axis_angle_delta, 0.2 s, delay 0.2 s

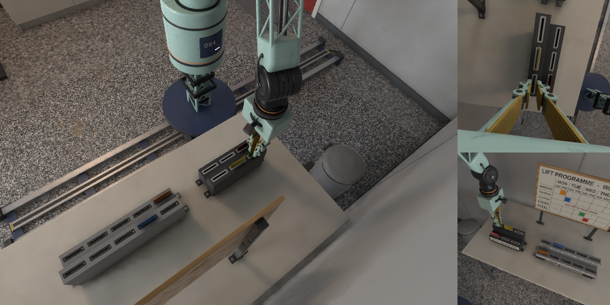R 705 -212 148, 0 0 -100, -100 0 0, 13. Base. Camera 972 -589 971, -33 31 -89, 59 80 6

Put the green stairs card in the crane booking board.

position: 0.0 0.0 0.0; rotation: -0.84 -0.53 -0.05 0.1; gripper: 0.0
base: 0.0 0.0 0.0
